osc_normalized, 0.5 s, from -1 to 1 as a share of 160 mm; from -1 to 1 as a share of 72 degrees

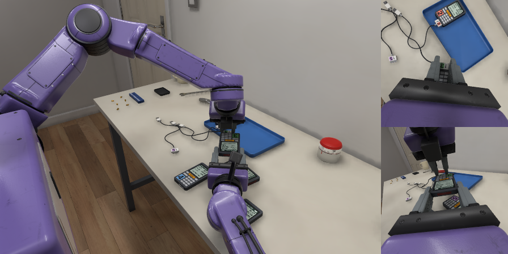R 551 92 862, 66 75 0, 75 -66 0, 59. L 618 180 883, 38 41 -83, 74 -68 0, 25. Camera 154 -362 1299, 45 74 -50, 84 -54 -4

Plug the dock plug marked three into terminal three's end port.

[0.000, 0.000, 0.000, 0.000, 0.000, 0.000, -0.05, 0.010, 0.017, 0.001, 0.008, -0.012, -0.007, -0.37]
